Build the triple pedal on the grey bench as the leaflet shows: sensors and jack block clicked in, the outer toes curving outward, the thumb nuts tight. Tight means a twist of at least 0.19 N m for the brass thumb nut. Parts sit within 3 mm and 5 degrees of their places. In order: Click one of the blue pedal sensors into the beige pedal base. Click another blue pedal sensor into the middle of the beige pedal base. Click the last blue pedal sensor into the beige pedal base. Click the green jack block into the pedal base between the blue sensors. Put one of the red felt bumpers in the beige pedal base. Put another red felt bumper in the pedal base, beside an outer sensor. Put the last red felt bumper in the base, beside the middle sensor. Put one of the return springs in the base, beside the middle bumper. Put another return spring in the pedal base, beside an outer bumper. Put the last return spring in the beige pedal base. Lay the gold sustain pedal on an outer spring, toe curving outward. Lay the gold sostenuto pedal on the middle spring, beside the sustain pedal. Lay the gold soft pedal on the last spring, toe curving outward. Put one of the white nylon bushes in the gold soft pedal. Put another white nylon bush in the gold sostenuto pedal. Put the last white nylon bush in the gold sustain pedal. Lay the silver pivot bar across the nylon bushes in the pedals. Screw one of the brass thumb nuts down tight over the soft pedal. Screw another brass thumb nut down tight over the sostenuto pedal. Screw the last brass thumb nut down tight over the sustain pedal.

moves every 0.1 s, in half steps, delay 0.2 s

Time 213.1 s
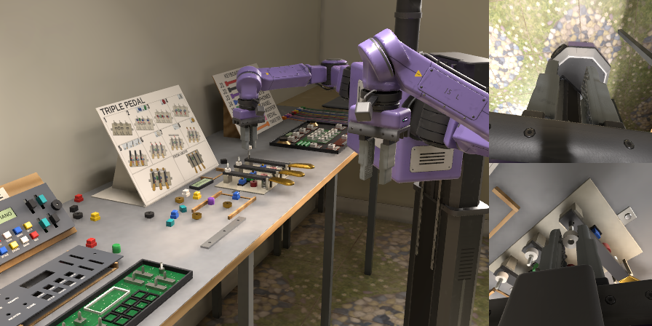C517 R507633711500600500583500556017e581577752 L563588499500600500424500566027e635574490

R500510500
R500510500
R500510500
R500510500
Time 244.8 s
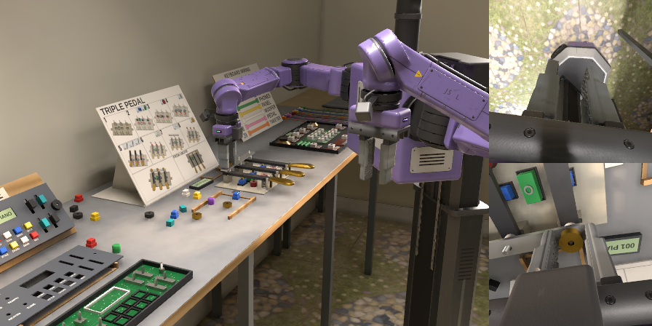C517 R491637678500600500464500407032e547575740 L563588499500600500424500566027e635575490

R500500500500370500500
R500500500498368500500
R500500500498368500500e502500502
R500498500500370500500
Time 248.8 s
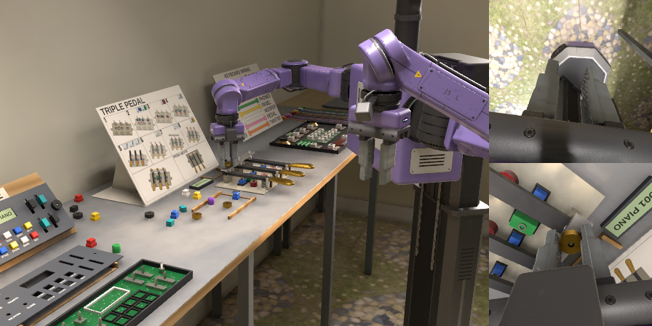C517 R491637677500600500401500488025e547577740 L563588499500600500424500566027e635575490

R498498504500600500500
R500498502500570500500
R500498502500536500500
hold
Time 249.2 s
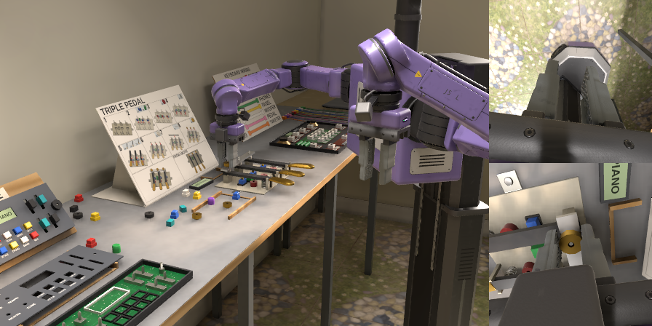C517 R491637677500600500415500552025e547577740 L563588499500600500424500566027e635575490

hold
hold
R500498502500476500510e502506500
R500498502500450500508
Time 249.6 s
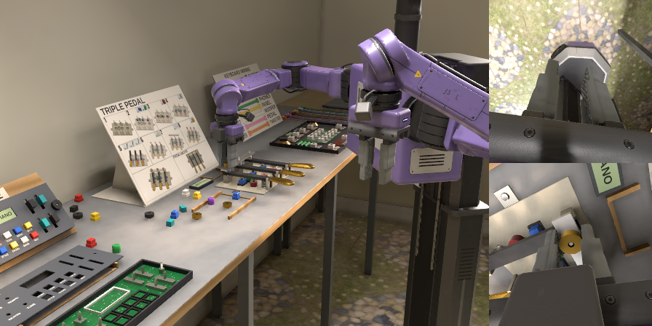C517 R491637677500600500424500565025e547577740 L563588499500600500424500566027e635575490

R500498502500414500500
R500500502500390500500
R500500500500374500500
R500500500500370500500
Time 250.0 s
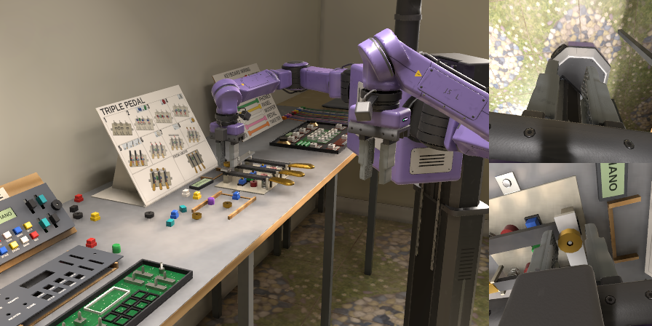C517 R491637678500600500409500542033e547578740 L563588500500600500425500566027e635575490

R500500500500368500500
R500500500500368500500
R500500500500368500500
R500500500500370500500
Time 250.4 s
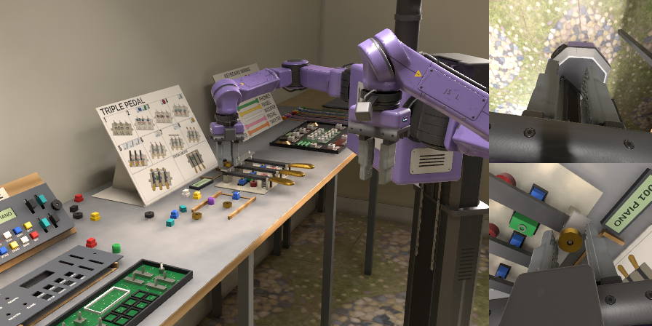C517 R491637678500600500411500454033e547576740 L563588499500600500424500566027e635575490

R500500500500370500500e500498502
R500500500500370500500
R500500500500368500500
R500500500500368500500
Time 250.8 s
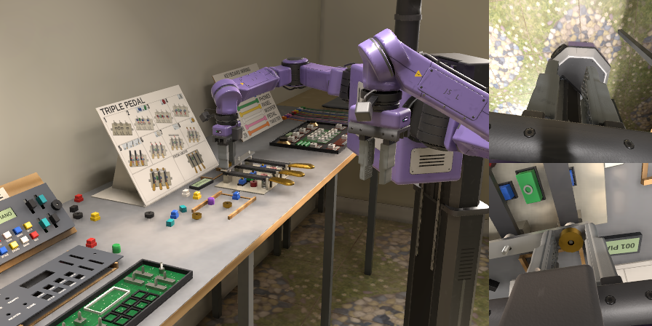C517 R491637678500600500464500407033e547575740 L563588499500600500424500566027e635574490

R502500500500368500500
R500498500500370500500
R500500500500370500500e500500502
R500500500500370500500
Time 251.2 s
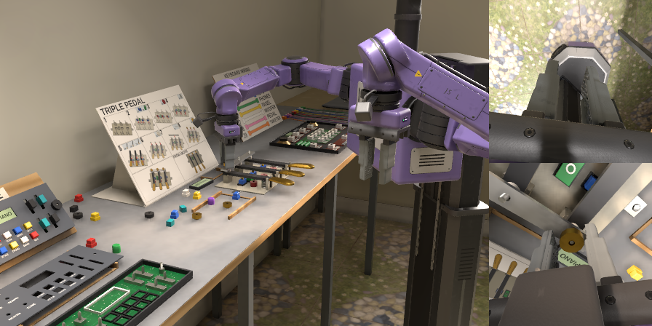C517 R491637678500600500545500411033e547574740 L563588499500600500424500566027e635574490

R500500500500368500500
R500500500500368500500
R500498500500368500500
R500500500500370498500
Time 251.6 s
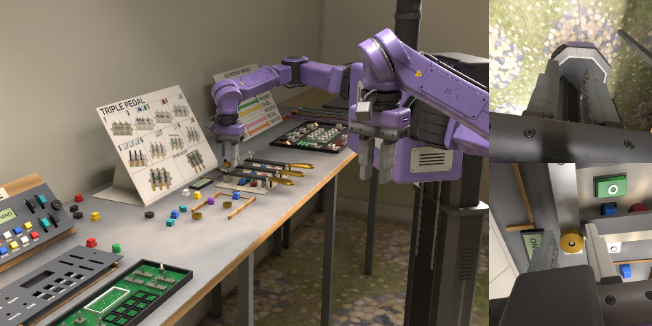C517 R491637678500600500596500473033e547573740 L563588499500600500424500566027e635574490

R500500500500370498500
R500500500500370498500
R500500500500368500500e500500500
R500500500500374500500
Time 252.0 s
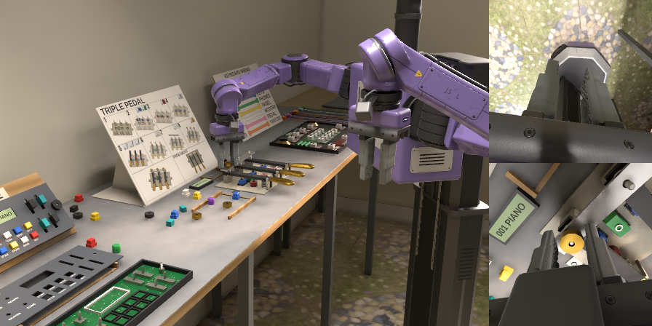C517 R491637678500600500579500561033e547571740 L563588499500600500424500566027e635574490

R500500500500400500500
R500500500500436500481
R500500500500488500500
R500500500500534500500
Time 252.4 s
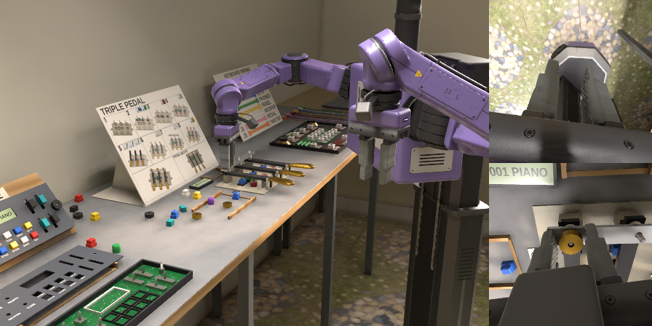C517 R491637678500600500524500597033e547571740 L563588499500600500424500566027e635574490

R500500500500580500500
R500500500500610500500
R500500500500626500500
R500500500500630500500
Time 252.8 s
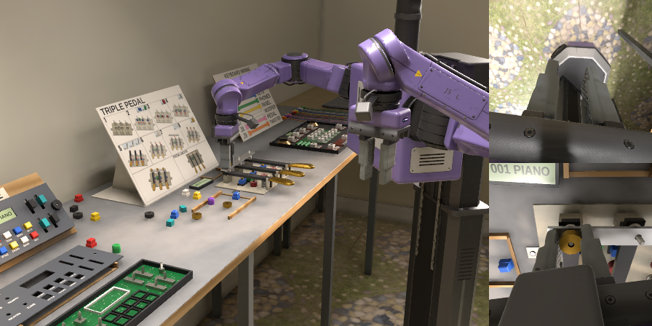C517 R491637678500600500543500590024e547571740 L563588499500600500424500566027e635574490

R500500500500632500500
R500500500500632500500e500512502
R500500500500632500500
R500500500500630500500
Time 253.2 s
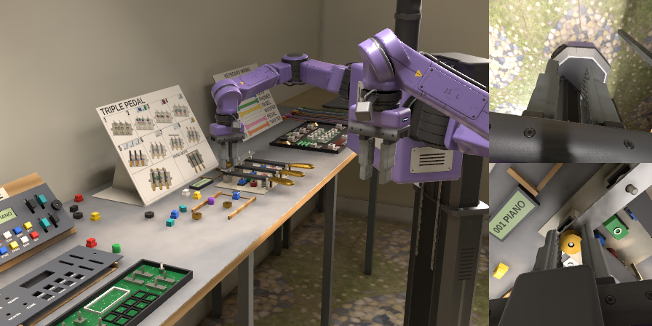C517 R491637678500600500595500530024e547572740 L563588499500600500425500566027e635574490

R498500500500630500500
R498500500500630500500
R498500500500632500500
R498500500500632502500
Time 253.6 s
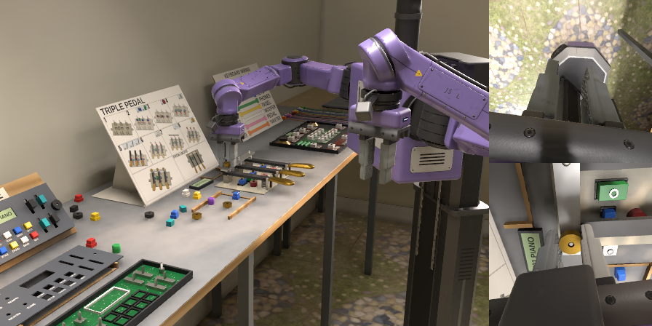C517 R491637678500600500591500459024e547573740 L563588500500600500424500566027e635574490

R498500500500632502500
R498500502500632500500e498512502
R498500502500632500500
R498500502502630500500
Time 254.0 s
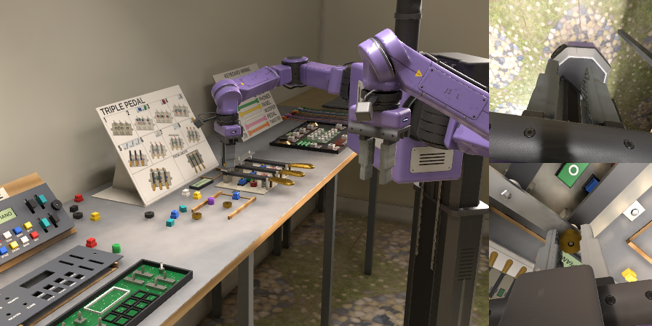C517 R491637678500600500531500405023e547574740 L563588499500600500424500566027e635574490

R498500502502630500500
R498500502502630500500
R498500502502632500500
R498500502500632500500
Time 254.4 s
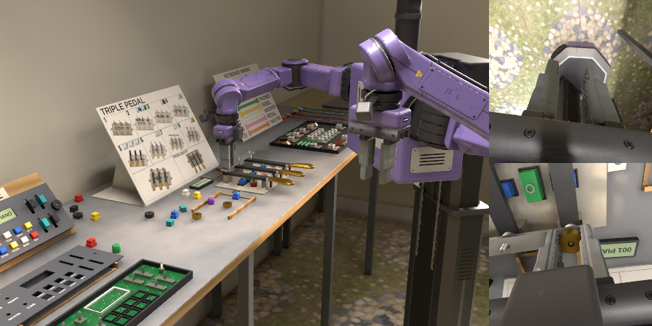C517 R491637678500600500451500413023e547576740 L563588499500600500424500566027e635574490

R498500502500632500500
R498500502500632500500
R498500502500632500500e502512498
R498500502500626500500
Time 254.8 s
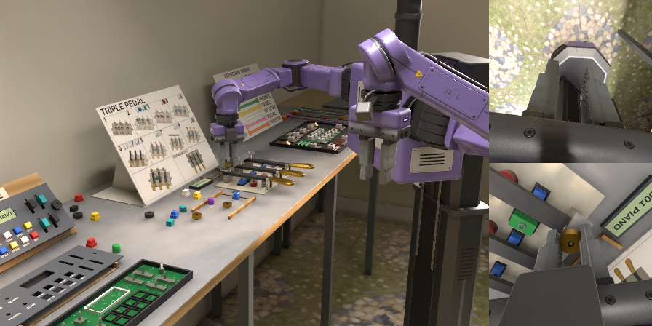C517 R491638678500600500403500477023e547576740 L563588499500600500424500566027e635574490

R498498502500600500500
R498498502500568500500
R498498502500536500500
hold
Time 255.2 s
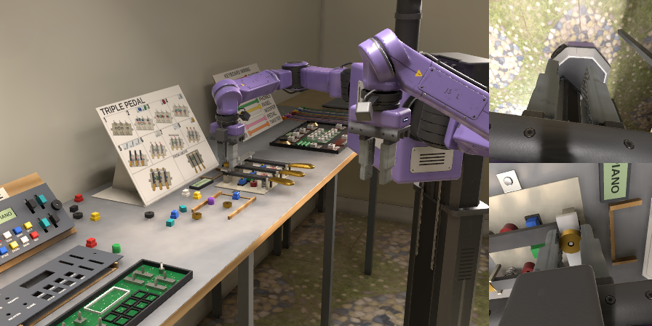C517 R491638678500600500415500552023e547578740 L563588499500600500424500566027e635574490

hold
hold
R500500500500500500500
hold
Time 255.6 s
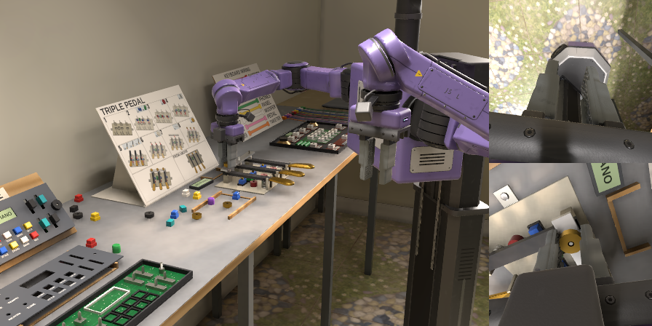C517 R491638678500600500424500565023e547578740 L563588499500600500424500566027e635574490

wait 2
R500500502500476500510
R500498502500448500500
R500498502500414500500
R500500500500388500500
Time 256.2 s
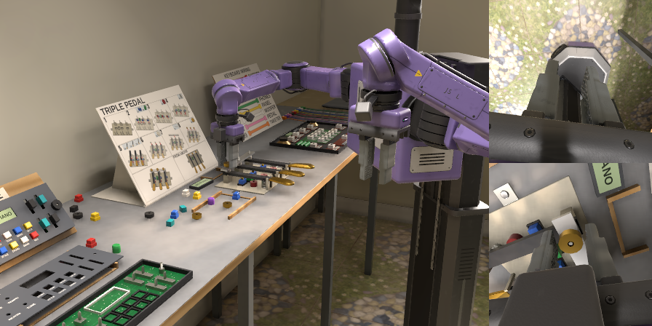C517 R491638678500600500416500555033e547578740 L563588499500600500424500566027e635574490

R500500500500374500500
R500500500500370500500
R500500500500368500500
R500500500500368500500
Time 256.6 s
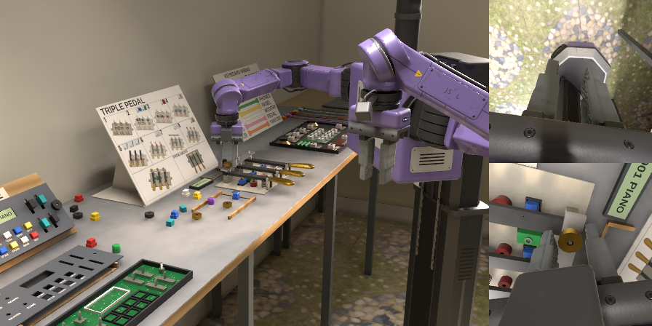C517 R491637678500600500400500494033e547577740 L563588499500600500424500566027e635574490

R500500500500368500500
R500498500500368500500e500498502
R500500500500368500500
R500500500500370500500
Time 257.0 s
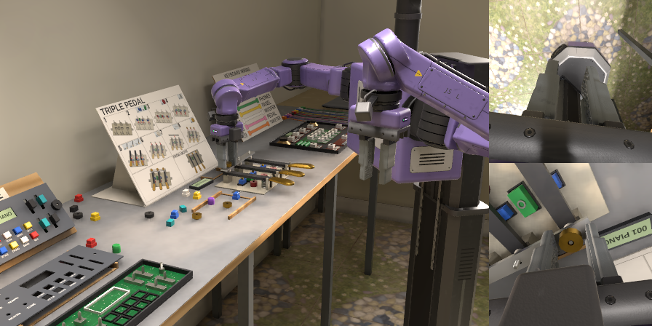C517 R491637678500600500446500416033e547575740 L563588499500600500424500566027e635574490

R498500500500370502500
R500500500500368500500
R500500500500368500500
R500500500500368500500
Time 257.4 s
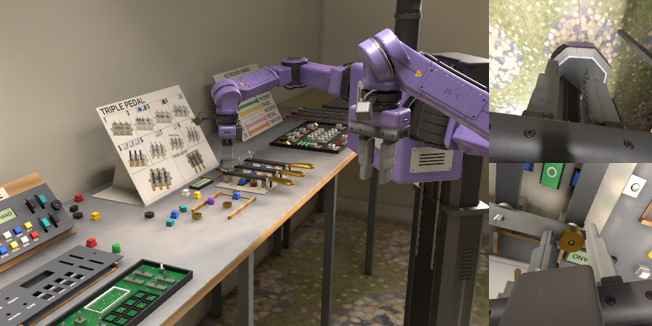C517 R491637678500600500516500401033e547574740 L563588499500600500424500566027e635574490

R500500500500370500500e502498502
R500498500500368500500
R502500500500368500500
R500500500500368500500
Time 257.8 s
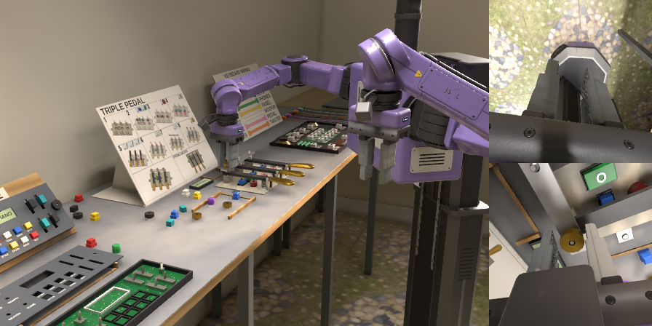C517 R491637678500600500584500445033e547573740 L563588499500600500424500566027e635574490

R500500500500370500500
R500500500500370498500
R500498500500368500500
R500500500500368500500e502500502
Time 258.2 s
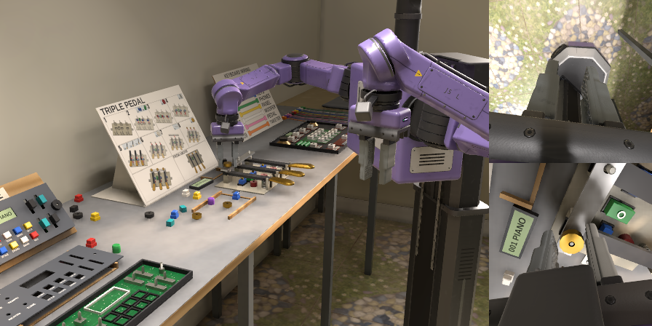C517 R491637678500600500594500535033e547571740 L563588499500600500424500566027e635574490

R500500500500368500500
R500500500500374498500
R500500500500400500500
R500500500500432500500
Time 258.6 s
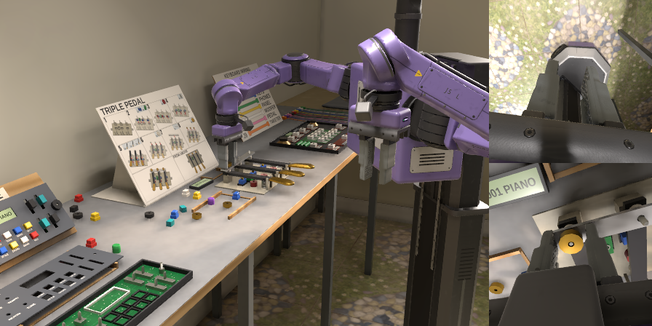C517 R491637678500600500537500593033e547571740 L563588499500600500424500566027e635574490

R500500500500464500500
R500500500
hold
hold
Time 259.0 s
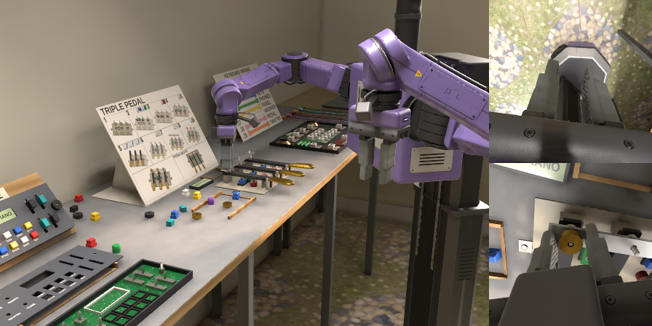C517 R491637678500600500507500600033e547570740 L563588499500600500424500566027e635574490

R500500500500524500481
R500500500500550500500
R500500500500586500500
R500500502500610500500
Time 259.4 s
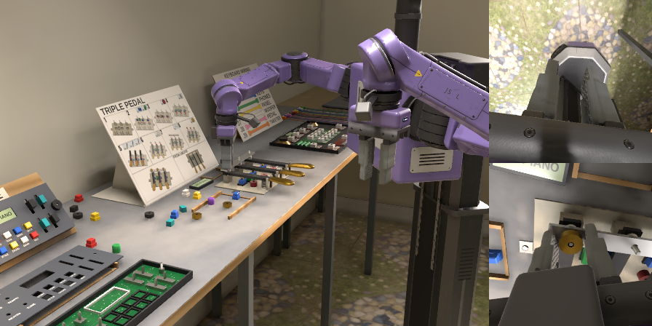C517 R491638678500600500519500598024e547570739 L563588499500600500424500566027e635574490

R500500500500626500500
R500500500500630500500e500514502
R500500500500632500500
R500500500500632500500
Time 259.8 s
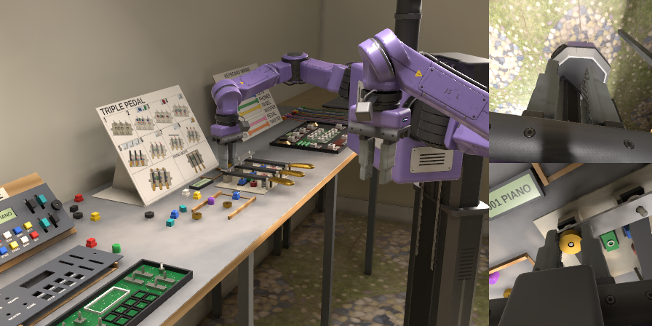C517 R491638678500600500580500559024e547571740 L563588499500600500424500566027e635574490

R500500500500632500500
R500500500500632500500
R498500500500632500500
R498500500500632500500
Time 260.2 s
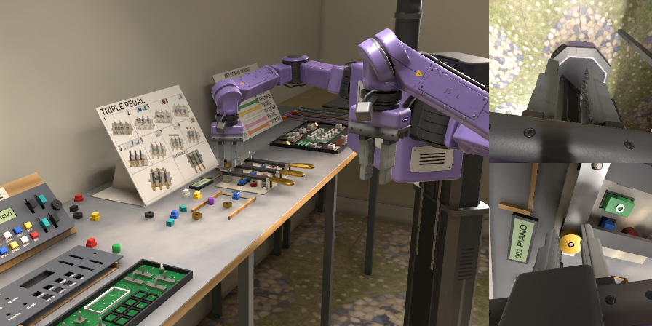C517 R491638678500600500598500480024e547573740 L563588499500600500424500566027e635574490

R498500500500632500500
R498500500500630500500
R498500500500630500500
R498500502500632500500e500510502
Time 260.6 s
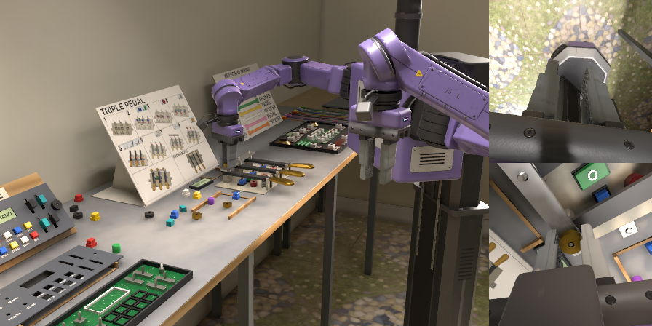C517 R491638678500600500560500420024e547573740 L563588499500600500424500566027e635574490

R496500502500632500500
R496500502500632500500
R498500502500634500500
R500500500502628500500
